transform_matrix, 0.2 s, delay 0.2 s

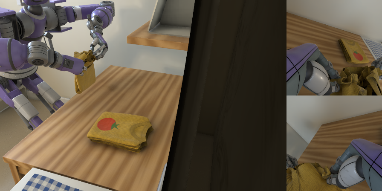R 467 -149 187, -36 77 -52, 93 28 -22, 0, tips 17 40 125, 22 51 126, 8 51 126, -13 48 122. L 439 0 186, -8 -85 -52, -97 -5 23, 0, tips 11 -37 124, 22 -49 125, 5 -53 127, -12 -48 122. Base. Camera 1091 -941 592, -32 81 -49, 92 39 3
right matrix: 0.025 0.934 -0.357 0.467 0.568 0.281 0.774 -0.149 0.823 -0.222 -0.524 0.187; gripper: 0.000; thumb: 0.017 0.040 0.125; index: 0.022 0.051 0.126; middle: 0.008 0.051 0.126; ring: -0.013 0.048 0.122
left matrix: 0.218 -0.973 -0.081 0.439 -0.527 -0.048 -0.849 0.000 0.821 0.228 -0.523 0.186; gripper: 0.000; thumb: 0.011 -0.037 0.124; index: 0.022 -0.049 0.125; middle: 0.005 -0.053 0.127; ring: -0.012 -0.048 0.122
base: 0.000 0.000 0.000

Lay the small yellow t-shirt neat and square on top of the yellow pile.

right matrix: 0.025 0.934 -0.357 0.467 0.569 0.281 0.773 -0.150 0.822 -0.223 -0.524 0.187; thumb: 0.020 0.079 0.103; index: 0.018 0.027 0.114; middle: 0.005 0.039 0.119; ring: -0.013 0.047 0.122
left matrix: 0.218 -0.973 -0.081 0.439 -0.528 -0.048 -0.848 0.000 0.821 0.227 -0.524 0.186; thumb: 0.020 -0.074 0.104; index: 0.018 -0.026 0.113; middle: 0.005 -0.040 0.119; ring: -0.012 -0.048 0.121
base: 0.003 -0.004 0.000
